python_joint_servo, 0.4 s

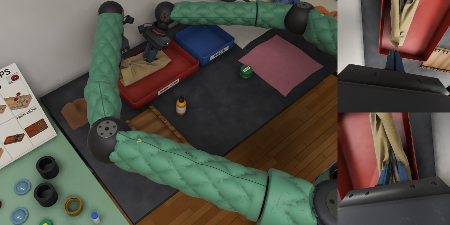R joints 80 14 -85 62 96 -68 -49, 979 97 47, 3 43 -90, 100 4 6, 22. L joints 89 33 -88 71 88 -90 -52, 976 239 132, 0 0 -100, -100 0 0, 2. Torso joints 669. Base. Camera 106 683 1091, 46 -37 -81, -62 -78 0
right.servo_j([1.399, 0.247, -1.479, 1.087, 1.677, -1.183, -0.851])
right.gripper.move(0.022)
left.servo_j([1.550, 0.584, -1.543, 1.236, 1.541, -1.571, -0.915])
left.gripper.move(0.002)
torso.move(0.669)
base.move(0.000, 0.000, 0.000)

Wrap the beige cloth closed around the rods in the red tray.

right.servo_j([1.389, 0.237, -1.479, 1.074, 1.670, -1.176, -0.856])
left.gripper.move(0.003)
